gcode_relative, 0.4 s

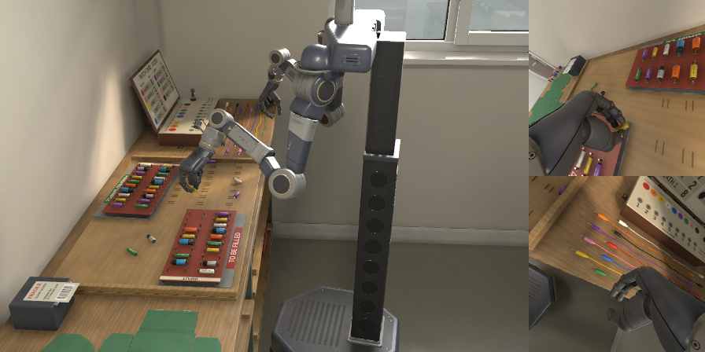R 343 -379 134, -43 0 -90, 90 0 -43, 20, tips 15 30 124, 24 64 125, 6 64 125, -10 40 66, -21 39 59. L 464 267 104, 0 -1 -100, -60 -80 1, 7, tips 15 -36 124, 24 -58 125, 6 -58 125, -10 -41 59, -21 -41 53. Base. Camera -183 1812 965, 23 -87 -44, -97 -25 -1

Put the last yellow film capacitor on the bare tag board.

T1 G91 G1 X0.0 Y0.0 Z0.0 A0.0 B0.0 C0.0 S19.8
T2 G91 G1 X-22.5 Y90.1 Z-0.5 A0.0 B0.0 C11.4 S0.0
